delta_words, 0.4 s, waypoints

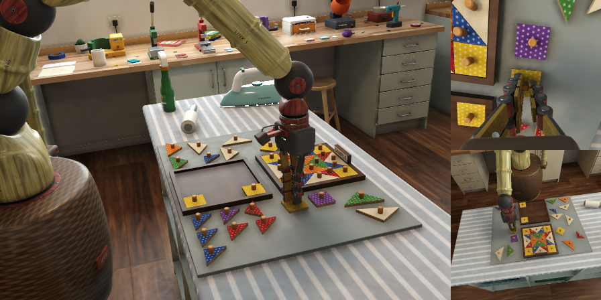R 125 556 931, 0 100 -1, 43 -1 -90, 9. Base. Camera 597, -3 42 91, 100 7 0

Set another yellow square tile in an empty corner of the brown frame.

R left 10 up 40 away 10 tipaway 0 close 9 B500500500
